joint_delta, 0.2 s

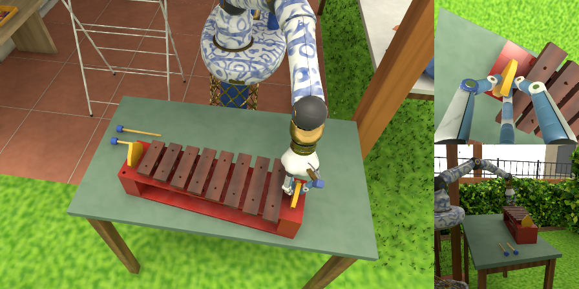R joints -33 59 -23 58 24 55 107, 674 247 167, 19 7 -98, -10 -99 -9, 6, tips 0 -17 147, 6 6 145, -6 6 144. Torso joints 588. Base. Camera 1114 102 901, -60 -9 -79, -16 99 0

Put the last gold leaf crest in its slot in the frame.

R500501500498500500500494t500514494i488491492m511491492
